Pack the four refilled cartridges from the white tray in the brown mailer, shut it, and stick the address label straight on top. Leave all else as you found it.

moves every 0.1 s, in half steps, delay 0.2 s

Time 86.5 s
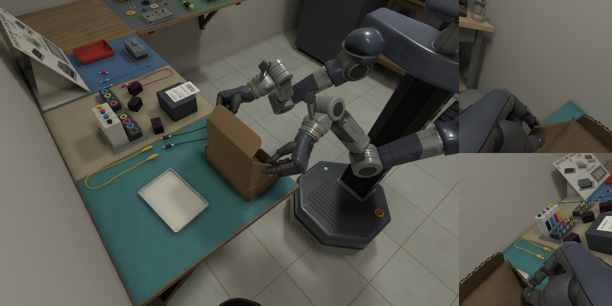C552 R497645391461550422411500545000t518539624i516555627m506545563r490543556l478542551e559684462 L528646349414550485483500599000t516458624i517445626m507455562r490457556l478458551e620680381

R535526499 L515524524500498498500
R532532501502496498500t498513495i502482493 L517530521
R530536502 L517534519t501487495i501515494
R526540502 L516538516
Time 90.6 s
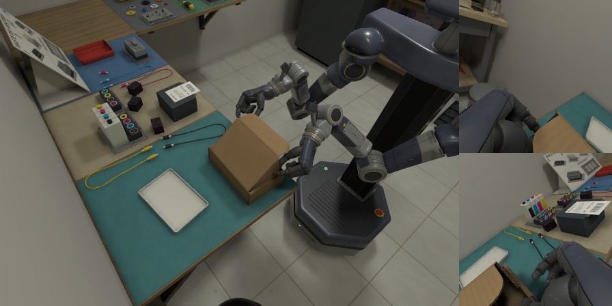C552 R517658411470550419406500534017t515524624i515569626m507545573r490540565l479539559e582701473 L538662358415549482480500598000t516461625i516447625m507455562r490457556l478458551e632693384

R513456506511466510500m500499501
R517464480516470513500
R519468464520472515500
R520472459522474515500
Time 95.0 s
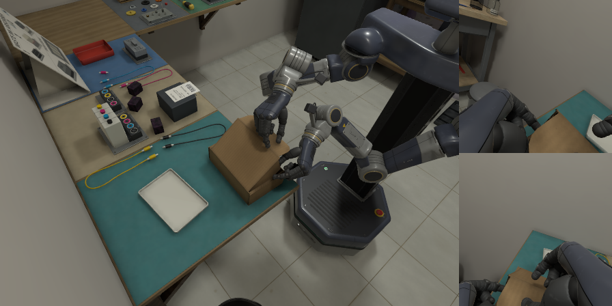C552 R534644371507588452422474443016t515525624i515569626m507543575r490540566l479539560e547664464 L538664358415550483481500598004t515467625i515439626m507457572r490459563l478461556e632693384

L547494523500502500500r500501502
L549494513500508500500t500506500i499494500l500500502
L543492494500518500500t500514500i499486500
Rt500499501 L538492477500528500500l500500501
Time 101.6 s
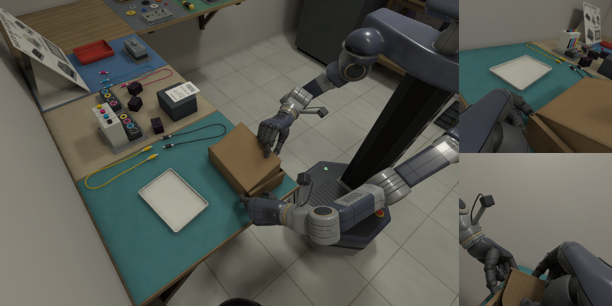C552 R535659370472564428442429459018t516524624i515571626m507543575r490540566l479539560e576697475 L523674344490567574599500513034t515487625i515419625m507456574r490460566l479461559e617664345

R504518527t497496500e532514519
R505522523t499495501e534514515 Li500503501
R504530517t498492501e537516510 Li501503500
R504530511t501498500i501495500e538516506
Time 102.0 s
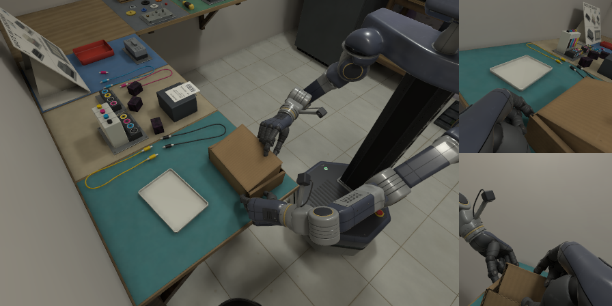C552 R536663375472564428442429459023t515523624i514578625m507543575r490540566l479539560e583700478 L523674344490567574599500513034t515487625i515420626m507456574r490460566l479461559e617664345

R505532507e536514503
R506532503i500495500e534512501
R504528501i500494500e528510500
R504516501e516504500
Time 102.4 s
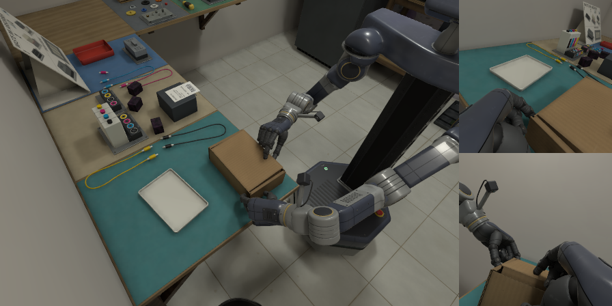C552 R536670377472564428442429459026t515519624i515577625m507543575r490540566l479539560e591704480 L522674344490567574599500513033t515487625i515421626m507456574r490460566l479461559e617664345

Ri500494500e504502501 Li500501500
hold
Ri500492499 Li500500499
R500498500i501492499 L504498499
R500480500i501491499 L506490485
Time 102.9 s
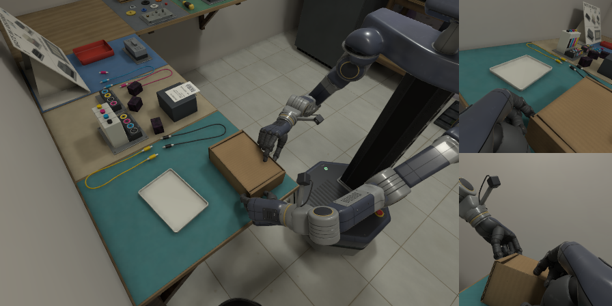C552 R537672377472564428442429459026t515519624i515577626m507543575r490540566l479539560e596705480 L523674344490567574599500513033t515487625i515421626m507456574r490460566l479461559e617664345

R499460506t500504500i501495499 L511480467500498500500t500496499
R498442524t500505500i500502500 L520468461498492500500t500488500i499499501
R496434544 L530460464498484500500t500488500i500499501
R495428562t500504500i499503500e455458546 L534456477496476499500t500489500
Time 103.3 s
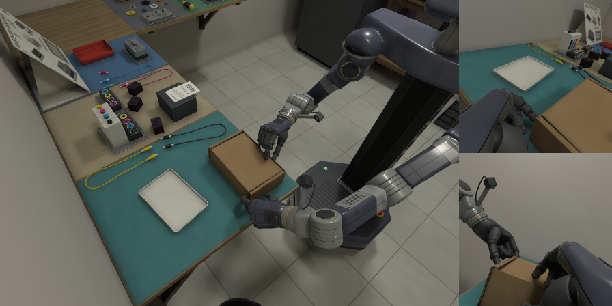C552 R536668377473564428442430459022t515520624i516570625m507543574r490540566l479539560e591704480 L523672340490567574599500514032t515486625i515421625m507456574r490460566l479461559e618663343

R493426572t500501500i500499500e459450557 L536454487496470497500t500500499i500506499
R486432579500502502500t500504499i500494499m500500499r500500499l500500499e475452561 L537454493496468497500t501496499i501512499m500500498r500500498l500500499
R478444584501504504500t500503500i500498500m500501500r500500501l501500500e495458562 L535454493496468499500t500497500i500506500m499500500r499500500l500500501
R469462588501506508500t500503500i500497500r500500501e518472555 L535454493498468500500t500498501i500510501l500500501
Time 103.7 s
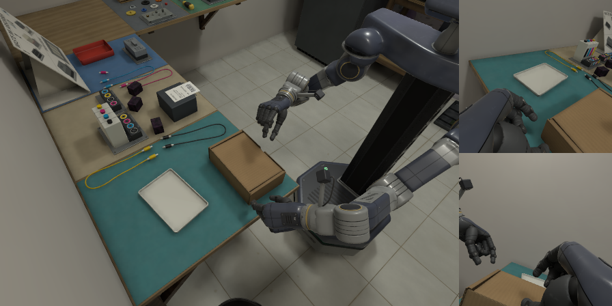C552 R535654389473564429442430459019t515525624i515574625m507543574r490540566l479539560e582695489 L530663335478569569595500530020t515473624i515421625m507456574r490460566l479461559e621669344

R462478591501508510500i500497501 L535454493498468500500t500499500i500503500r500500501
R456490593502510512500 L531460495498472498500i500506500
R454498590502510512500i500496500 L527466496498478498500t500496499i500504499l501500499
R452502590502510512500t500505499i500496499m500500499r500500499e537524493 L521474497498484498500t501491498i501509498m500500497r500500498l501500498
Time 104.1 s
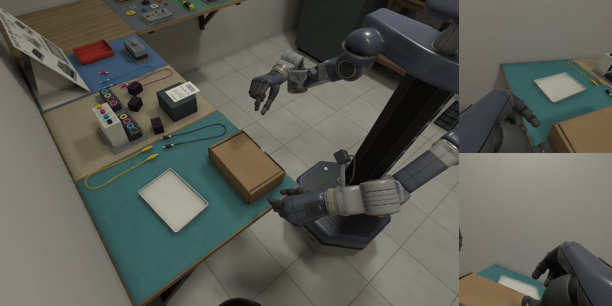C552 R527645409466563430444427461014t515528624i515570625m507544574r490540567l479539560e585689501 L536653333462570560585500553012t515471624i515433626m506456574r490460566l478461560e623675346

R452504590502510512500t500499500i500499500m499500500e523536465 L514482498498488500500t500501500i500502500m501500500r500499500l501500500
R452506590502510512500t500504499i500495499m500500499l500500499e510536457 L508490497t500497499i500505499m500500499r500500499l500500499
R452506590502510512500t500507498i501491498m500500497r500500497l500500498e505520477 L504498499t499505501i499497501m500500502r500500501l500500501
R452504590502512512500t500499500i499500500m500500501r500500501l500500501e500508486
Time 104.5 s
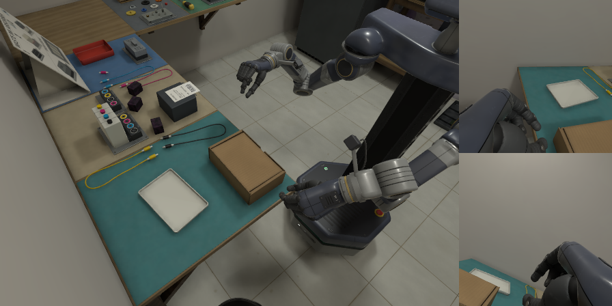C552 R516645429455560434448422464009t515530624i515566625m506544574r490540566l479539560e593694500 L540647332455572553576500565003t516466623i516439624m506456572r490460565l479461559e622674346

R452502592504512513500t500496501r500500501l500500501e494504489
R454504590502510512500i499505501m500500502
R454504590502510512500
R452502590502512512500
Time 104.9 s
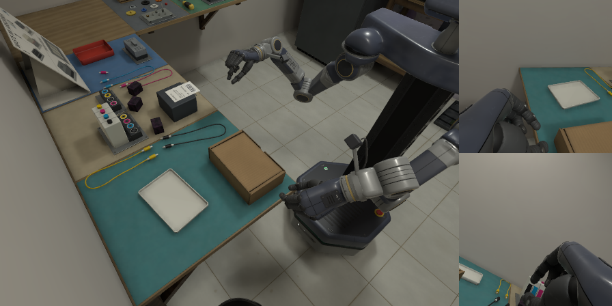C552 R504646449444557439453418467008t515531624i515563625m506544574r490540566l479539559e593697496 L540647332455572553576500565009t515470624i515436625m506456574r490460566l479461560e622674346

R451506586502512510500
R450522567502510510500
R447540541503508508500e488498496
R452552509e494504487
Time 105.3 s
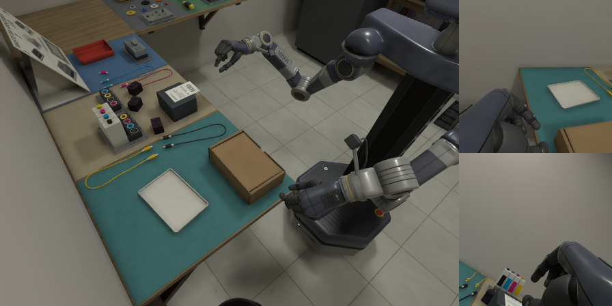C552 R492648471434552445458414469010t515529624i515565625m506544575r490540566l479539560e590695497 L540647332455572553576500565009t515471624i515436625m506456574r490460566l479461560e622675346

R462556484e495510479
R475548478
R484532484
R493514493
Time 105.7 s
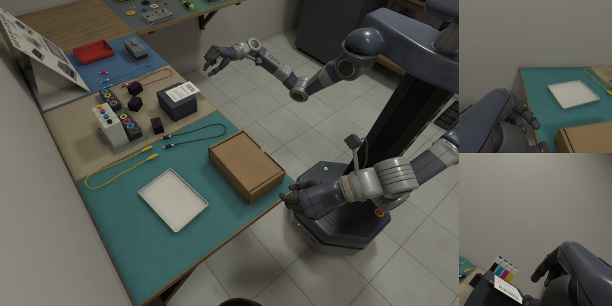C552 R482658473432550447460414470010t515529624i515565625m506544575r490540566l479539560e589696495 L540647332455572553576500565009t515471624i515436625m506456574r490460566l479461560e622674346

hold
hold
hold
hold
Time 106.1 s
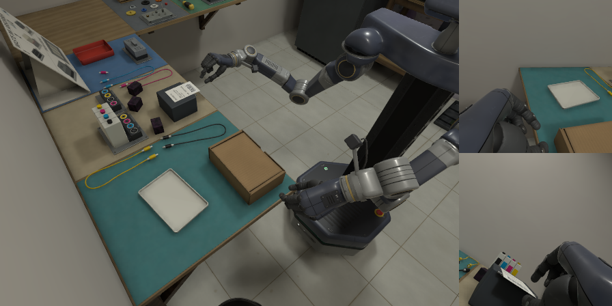C552 R480663471432550447460414470010t515529624i515565625m506544575r490540566l479539560e589697493 L540647332455572553576500565009t515471624i515436625m506456574r490460566l479461560e622675346

hold
hold
R502496498
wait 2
R504498501
R502498500
R491504491500500502500
R481510481
R475512478
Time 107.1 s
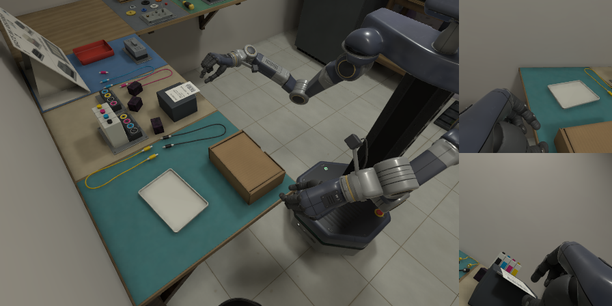C552 R479662470431550448460414470010t515529624i515565625m506544575r490540566l479539560e589697493 L540647332455572553576500565009t515471624i515436625m506456574r490460566l479461560e622675346

R473510478
R475506478500500502500
R479502481
R482500483
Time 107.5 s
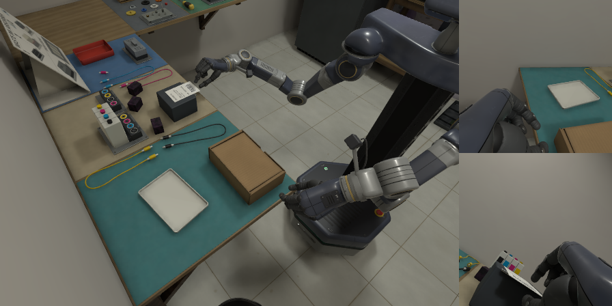C552 R473665466431550447460413470010t515529624i515565625m506544575r490540566l479539560e585696491 L540647332455572553576500565009t515471624i515436625m506456574r490460566l479461560e622675346

R486498486
R493498491
hold
hold
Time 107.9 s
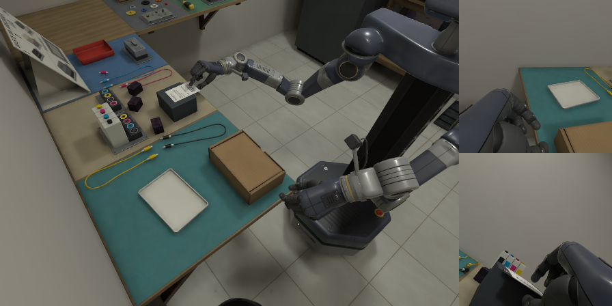C552 R469666462431549447461413470010t515529624i515565625m506544575r490540566l479539560e582695490 L540647332455572553576500565009t515471624i515436625m506456574r490460566l479461560e622675346

Rt500504500i501497500
Rt500505500i501496500
Ri500496500
Rt500504500i500496500
Rt500504500i500496500
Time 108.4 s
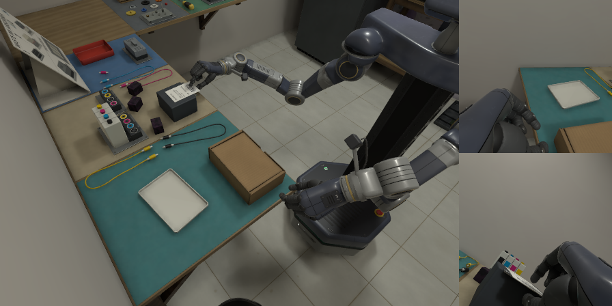C552 R469666462431549447461413470006t515532624i516563625m506544574r490540566l479539560e582695489 L540647332455572553576500565009t515471624i515436625m506456574r490460566l479461560e622675346

Ri501496500
Rt500504500i501496500
Rt499504500i500496500
Rt500504500i500496500
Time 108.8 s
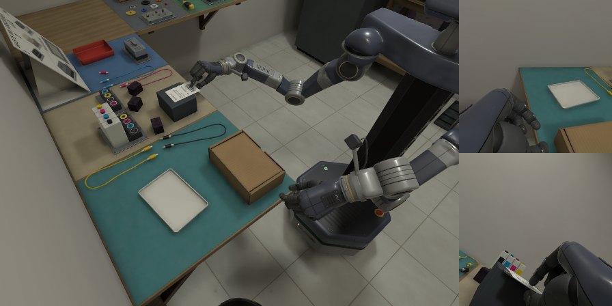C552 R469666462431549447461413470000t515536624i516558625m506544574r490540566l479539560e582695489 L540647332455572553576500565009t515471624i515436625m506456574r490460566l479461560e622675346

Rt500504500i499500500
Rt500503499i500496499
Rt501509496i502490496m500500498r500500498l500501498
Rt501514494i503483493m500500497r500500497l501500497
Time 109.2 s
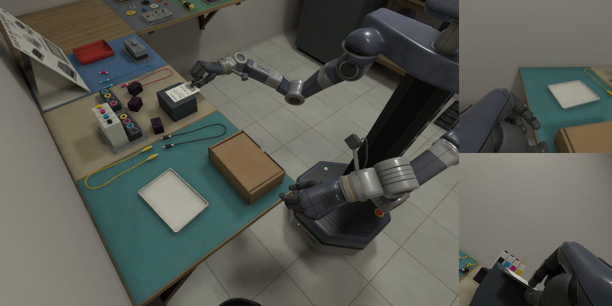C552 R469666462431549447461413470000t515539625i516556626m506544574r490540566l479539560e582695489 L540647332455572553576500565009t515471624i515436625m506456574r490460566l479461560e622675346

Rt501515494i503482493m500500497r500500497l501500497
Ri503483493m500500497r500500497l501500497
R502498500m500500497r500500497
Rt502514495m500500497r500500497l500500498
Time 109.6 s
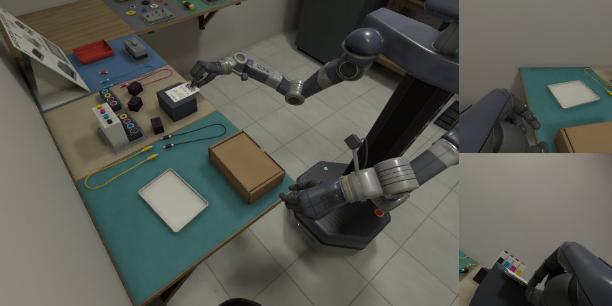C552 R469665462431549447461413470000t515541623i516554625m506544572r490540563l479539557e582695489 L540647331455572553576500565009t515471624i515436625m506456574r490460566l479461560e622675346

R502498500m500500497r500500497l500500498
Rm500500497l500500498
R502498500m500500497r500501497l500501498
hold
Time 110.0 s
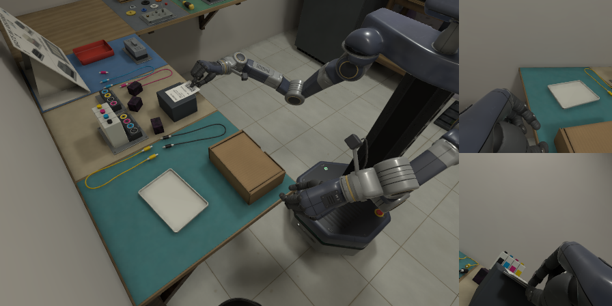C552 R469665462431549447461413470000t515542624i516554625m507544568r490540560l479539554e582695489 L540647332455572553576500565009t515471624i515436625m506456574r490460566l479461560e622675346

Rm500500497l500501499
Rr499501499l500501499
hold
hold
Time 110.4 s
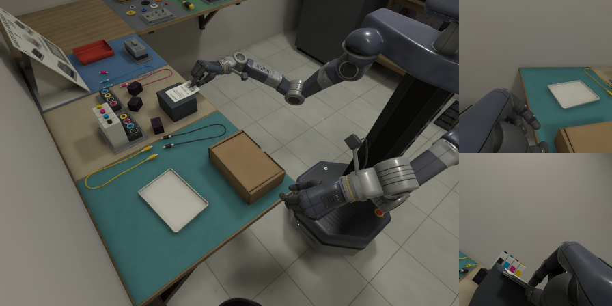C552 R469665462431549447461413470000t515542624i516554625m507544565r490541557l479540552e582695490 L540647331455572553576500565009t515471624i515436625m506456574r490460566l479461560e622675346

R504488501m500501499r500502499l500501500
R504476501e496490514
R504468501
R506462503
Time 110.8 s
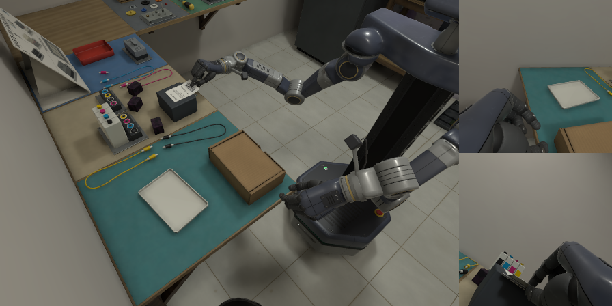C552 R469664462431549447461413470000t515543623i516553625m507545563r490542556l478542551e581695490 L540647331455572553576500565009t515471624i515436625m506456574r490460566l479461560e622675346

R509450505
R510440503
R510434503
R510430503e484470526
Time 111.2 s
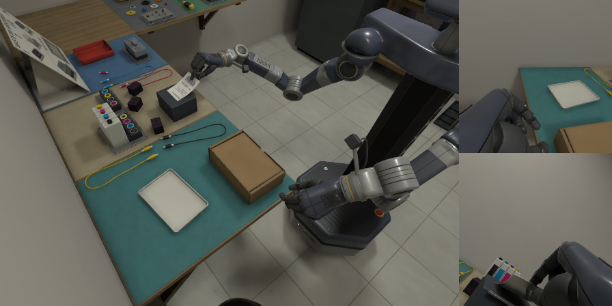C552 R470655463431549447461413470000t515543623i516553625m507545562r490543556l478542551e580692493 L540647332455572553576500565009t515471624i515436625m506456574r490460566l479461560e622675346

R509430505e484466528
R509432505
R510438503
R510448501
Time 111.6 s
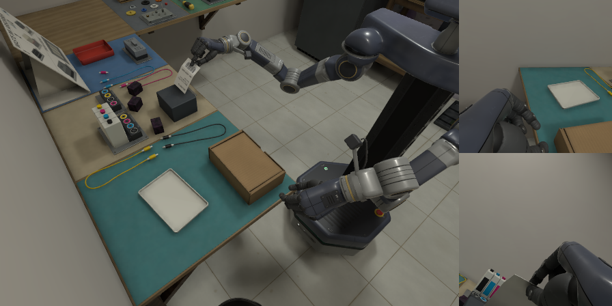C552 R471641464431550447461413470000t515543623i517553625m507545562r490543556l478542551e576686498 L540647332455572553576500565009t515471624i515436625m506456574r490460566l479461560e622675346

R506470501
R504488501
hold
hold
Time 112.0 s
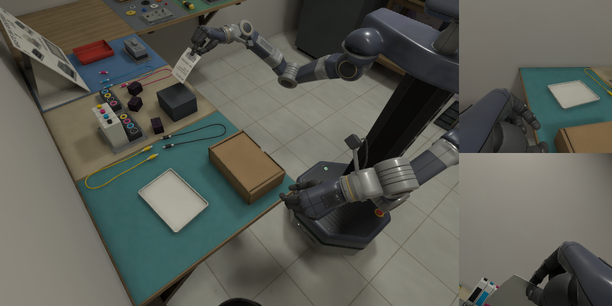C552 R472632464431550447461413470000t515543623i517553625m507545562r490543556l478542551e574680501 L540647332455572553576500565009t515471624i515436625m506456574r490460566l479461560e622675346

B499496500
B497485500
B495470500
B493458500
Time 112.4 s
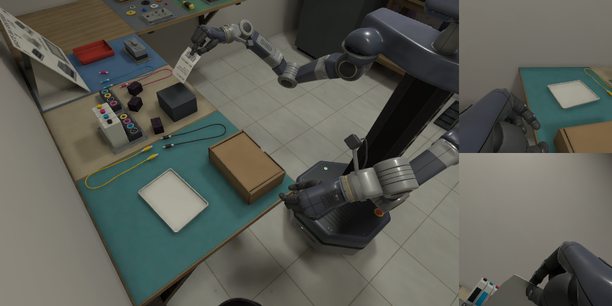C552 R472632465431550447461413470000t515543623i517553625m507545562r490543556l478542551e574680502 L540648332454571553576500565009t515471624i515436625m506456574r490460566l479461560e622675347

B491452500
B491453500
B493461500
B496474500
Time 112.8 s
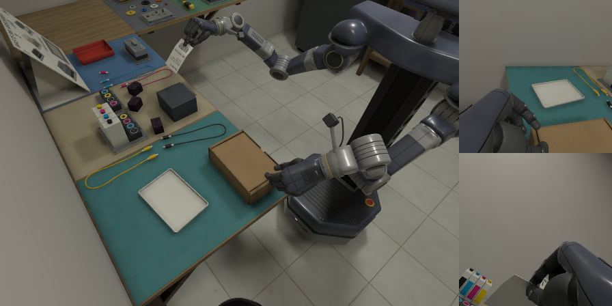C552 R463632483431549447461413470000t515543623i517553625m507545562r490543556l478542551e566680517 L531647350455572553576500565009t515471624i515436625m506456574r490460566l479461560e615675362

hold
hold
hold
hold
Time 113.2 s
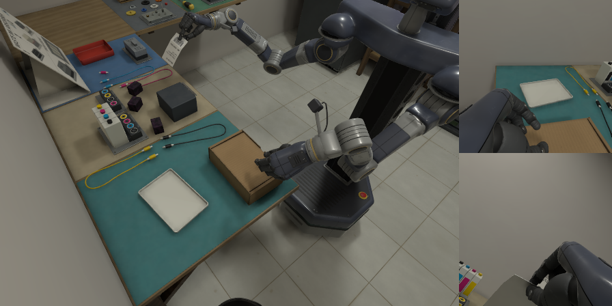C552 R458632491431549447461413470000t515543623i517553625m507545562r490543556l478542551e560680528 L527647358455572553576500565009t515471624i515436625m506456574r490460566l479461560e609675372

hold
hold
hold
hold
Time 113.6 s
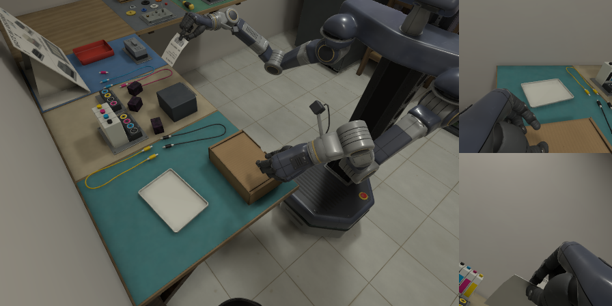C552 R459632490431549447461413470000t515543623i517553625m507545562r490543556l478542551e561680527 L527647357455572553576500565009t515471624i515436625m506456574r490460566l479461560e609675372

R513496480502492500500 L512502486500506500500
R524496463502484500500 L522506473498514500500
R533496442504476499500 L530508458496520499500
R539494429504470499500 L533512452496524497500
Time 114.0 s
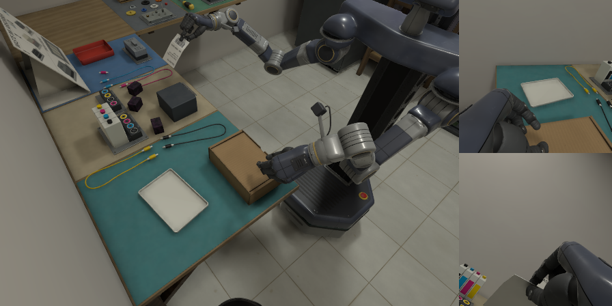C552 R460632487433550445462413468000t515543623i517553625m507545562r490543556l478542551e560680527 L529648356456572554578500562009t515471624i515436625m506456574r490460566l479461560e610674371

R542494421504466499500e483490491 L520524473498524498500
R544494420506464499500e481486491 L504536499498518500500
R544494422506464499500e476486486 L494534515498510500500
R544494422504464499500e472486482 L489522519
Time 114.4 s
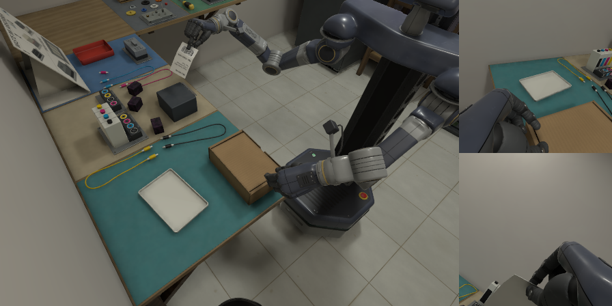C552 R469632471448553433470415457000t515543623i517553625m507545562r490543556l478542551e558680525 L534652349467574559588500548009t515471624i515436625m506456574r490460566l479461560e612673365

R542496421504464499500e470482481 L494510511
R542494419506462499500
R542494421507462497500
R542494421506464499500
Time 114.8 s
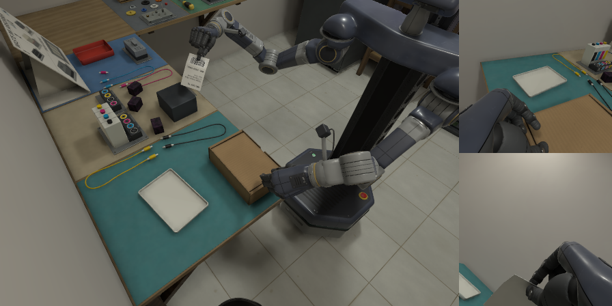C552 R478631454468556424482417447000t515543623i517553625m507545562r490543556l478542551e552676522 L532657352469574559589501546009t515471624i515436625m506456574r490460566l479461560e613676367

R540496421504464499500
R540494421504464499500e465474462
R542494421506464499500e465470461
R542494419506464499500e465470450
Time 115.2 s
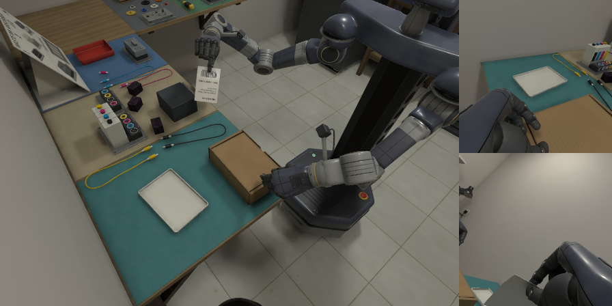C552 R488630436491560420497420440000t515543623i517553625m507545562r490543556l478542551e545672514 L532657352469574559589501546009t515471624i515436625m506456574r490460566l479461560e613676367

R543494417505464497500e466470444
R543496417504464499500e468466443
R543496415506464499500
R545496414506464499500
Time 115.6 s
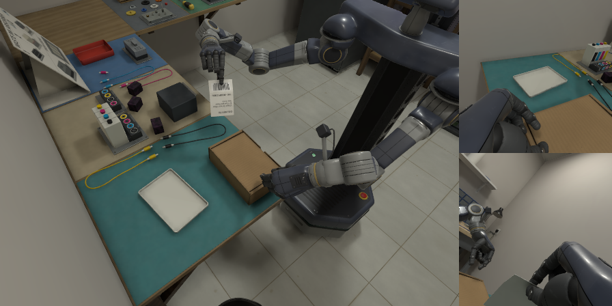C552 R497630419514563424512422438000t515543623i517553625m507545562r490543556l478542551e538665505 L532657352469574559589501546009t515471624i515436625m506456574r490460566l479461560e613676367

R546498410504466499500
R546504408504470499500t502511496i503484493
R542516407504476499500e493474424
R538530409502484500500e499486435
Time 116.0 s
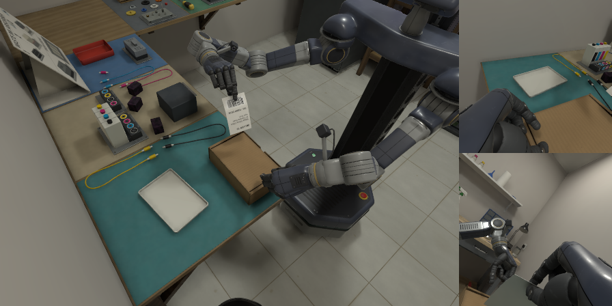C552 R507630400534566432528425441000t515543623i517553625m507545562r490543556l478542551e532658489 L532657352469574559589501546009t515471624i515436625m506456574r490460566l479461560e613676367

R530538420502492500500
R522540433
R516532450
R513520468
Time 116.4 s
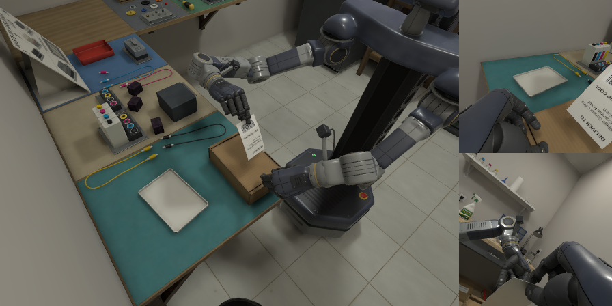C552 R515637381541567438534426442000t517543623i520552625m507545562r490543556l478542551e532655474 L532657351469574559589501546009t515471624i515436625m506456574r490460566l479461560e613676367

R508510485
hold
R502498500t502512495i500484492
hold
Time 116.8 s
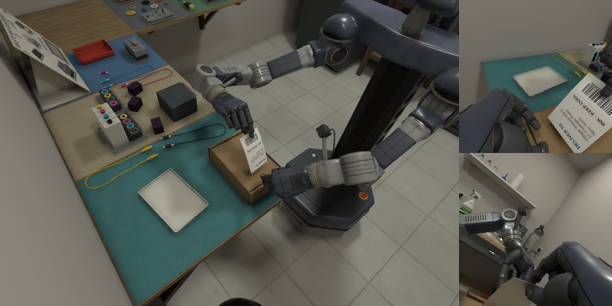C552 R517641375541567438534426442000t517543623i520552625m507545562r490543556l478542551e533657469 L532657351469574559589501546009t515471624i515436625m506456574r490460566l479461560e613676367

hold
R502498502500504498500 L501500504
R499498504503510496500 L499500506500498500500
R499500504503514494500
